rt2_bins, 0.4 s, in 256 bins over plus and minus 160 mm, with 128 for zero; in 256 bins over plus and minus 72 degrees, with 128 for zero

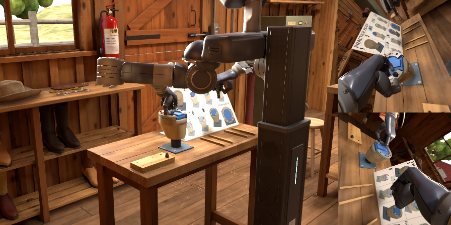R 369 -244 1018, 25 0 -97, 63 76 16, 0, tips 21 44 80, 17 48 125, 7 44 74, -10 40 66, -22 39 60. L 412 39 967, 0 1 -100, -35 94 0, 12, tips 18 -28 106, 17 -66 108, 6 -43 74, -10 -41 65, -22 -39 59. Base. Camera -748 1137 1394, 71 -66 -25, -69 -73 -1

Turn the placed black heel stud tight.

0 128 128 128 128 128 128 255 128 128 128 128 128 128 128 128 128 128 128 128 128 128 128 127 129 127 128 128 178 221 128 128 128 128 128 128 128 128 128 128 128 128 128 128 128 128 128 128
